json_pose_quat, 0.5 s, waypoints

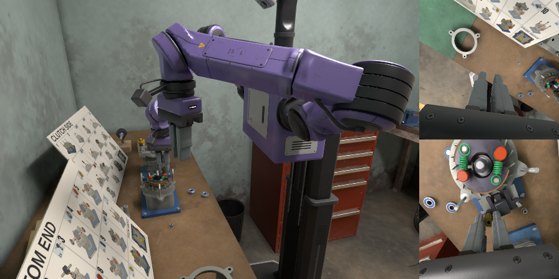R 466 -41 110, 0 0 -100, 98 -19 0, 16. L 421 330 317, 0 0 -100, 48 -88 0, 13. Base. Camera 451 848 534, -16 -93 -34, -98 18 -1
{"right": {"position": [0.466, -0.041, 0.110], "rotation": [0.001, 0.770, 0.638, -0.001], "gripper": 0.016}, "left": {"position": [0.421, 0.330, 0.317], "rotation": [0.000, -0.970, -0.245, -0.002], "gripper": 0.013}, "base": [0.000, 0.000, 0.000]}

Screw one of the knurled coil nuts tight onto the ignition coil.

{"right": {"position": [0.467, -0.042, 0.110], "rotation": [0.001, 0.765, 0.644, -0.001], "gripper": 0.026}, "left": {"position": [0.420, 0.330, 0.317]}}
